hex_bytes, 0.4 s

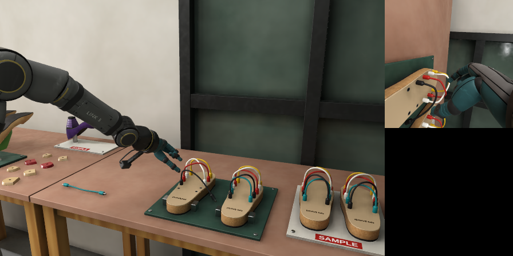R -44 341 879, 71 70 3, 5 -9 99, 41, tips 13 2 105, 13 74 105, 5 37 62. Base. Camera 454, 0 26 97, 100 1 0

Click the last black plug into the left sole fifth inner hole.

6E67BC8438BB9208D0CD280089E802800734805800800800800800800
